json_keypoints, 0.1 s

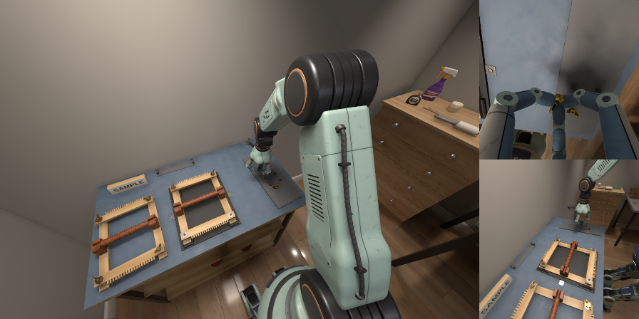R 455 -115 86, 0 0 -100, -30 -95 0, 8, tips 0 -15 133, 9 6 133, -9 5 132. Base. Camera 44 177 710, 61 -28 -74, -42 -91 0
{"arm": {"points": [455.0, -114.6, 206.1, 459.2, -101.1, 86.1, 450.7, -127.9, 86.1], "thumb": [0.0, -14.7, 132.7], "index": [8.9, 6.2, 132.7], "middle": [-9.3, 5.0, 131.6]}, "base": [0.0, 0.0, 0.000]}

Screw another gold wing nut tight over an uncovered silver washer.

{"arm": {"points": [447.2, -89.7, 213.1, 446.2, -79.1, 93.1, 447.6, -99.1, 93.0], "thumb": [0.0, -9.2, 129.7], "index": [2.9, -0.8, 127.2], "middle": [-5.3, 3.0, 129.6]}, "base": [0.1, 0.1, 0.000]}
